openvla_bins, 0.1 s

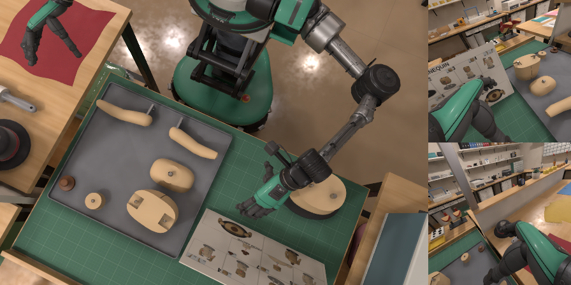R -405 -217 888, 13 85 51, -99 17 -3, 96, tips 15 -12 123, 21 106 124, 4 106 125, -13 107 122, -28 104 102. L 106 120 963, -27 -6 96, 54 -84 10, 96, tips 15 24 116, 21 -116 117, 4 -118 118, -12 -119 114, -28 -116 94. Base. Camera 1187, 0 -20 -98

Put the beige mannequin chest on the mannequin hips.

128 128 128 128 128 128 255 128 128 128 128 128 128 128 128 128 128 128 128 128 128 128 110 130 128 129 128 129 255 128 128 128 128 128 128 128 128 128 128 128 128 128 128 128 128 128 128
